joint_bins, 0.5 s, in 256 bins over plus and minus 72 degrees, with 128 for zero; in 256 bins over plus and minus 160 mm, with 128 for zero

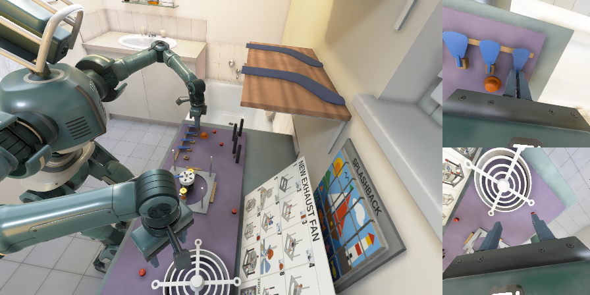R joints 118 52 -112 82 -73 93 62, 510 -344 182, -1 0 -100, -58 -82 0, 63. L joints 107 65 -117 111 -88 77 -136, 419 319 41, 1 1 -100, 0 100 1, 4. Torso joints 326. Base. Camera 622 -532 675, -6 75 -66, 99 15 7

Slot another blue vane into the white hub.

128 128 128 128 128 128 128 146 137 128 135 128 137 142 128 0 128 128 128 128
